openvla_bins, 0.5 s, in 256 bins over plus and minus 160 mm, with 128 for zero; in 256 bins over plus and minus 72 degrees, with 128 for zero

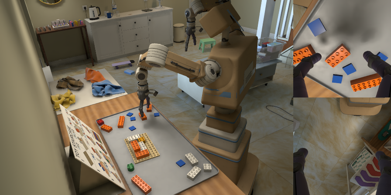R 322 -374 1691, 8 86 50, -57 45 -69, 126, tips 0 -74 146, 0 74 147. L -9 77 1372, 8 87 49, -34 48 -81, 80, tips 0 49 146, 0 -48 146. Base. Camera 814, -8 -86 -50

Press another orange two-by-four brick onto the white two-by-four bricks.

128 128 128 128 128 128 255 128 128 128 128 128 128 142 99 195 125 103 114 162 128 128 128 128 128 128 128 128 128
